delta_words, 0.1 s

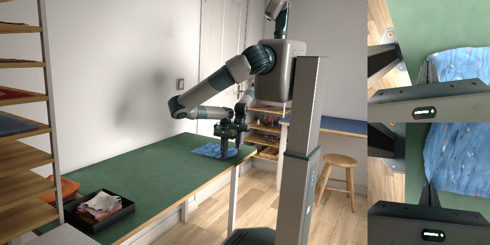R 367 593 1768, 0 100 -1, -80 0 59, 3. L 253 594 1613, 0 100 0, -80 0 60, 2. Base. Camera 1396, 1 24 97, 100 -2 0

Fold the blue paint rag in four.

R left 4 up 5 away 3 open 2 L left 4 up 5 away 3 tipaway 0 open 2 B500500500
